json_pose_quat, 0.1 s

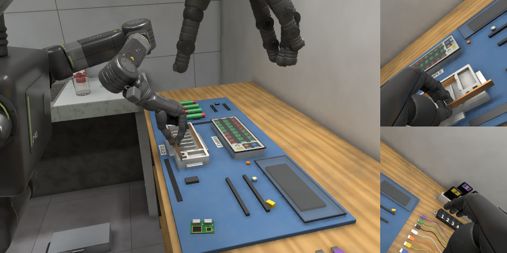R 445 -340 338, 0 0 -100, 100 0 0, 96, tips 15 -12 123, 21 106 124, 4 106 125, -13 107 122, -28 104 102. L 418 26 58, 7 -1 -100, -100 -8 -7, 0, tips 15 -40 124, 24 -53 125, 6 -54 125, -10 -43 56, -22 -42 51. Base. Camera 330 -665 407, 17 90 -41, 98 -21 -5
{"right": {"position": [0.445, -0.340, 0.338], "rotation": [0.001, -0.707, -0.707, 0.000], "gripper": 0.096, "thumb": [0.015, -0.012, 0.123], "index": [0.021, 0.106, 0.124], "middle": [0.004, 0.106, 0.125], "ring": [-0.013, 0.107, 0.122], "little": [-0.028, 0.104, 0.102]}, "left": {"position": [0.418, 0.026, 0.058], "rotation": [0.019, -0.733, 0.680, -0.028], "gripper": 0.000, "thumb": [0.015, -0.040, 0.124], "index": [0.024, -0.053, 0.125], "middle": [0.006, -0.054, 0.125], "ring": [-0.010, -0.043, 0.056], "little": [-0.022, -0.042, 0.051]}, "base": [0.000, 0.000, 0.000]}

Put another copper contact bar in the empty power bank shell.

{"left": {"position": [0.419, 0.047, 0.063], "rotation": [0.019, -0.731, 0.681, -0.027], "thumb": [0.017, -0.057, 0.118], "index": [0.022, -0.044, 0.122], "middle": [0.006, -0.046, 0.121], "ring": [-0.011, -0.042, 0.056]}}
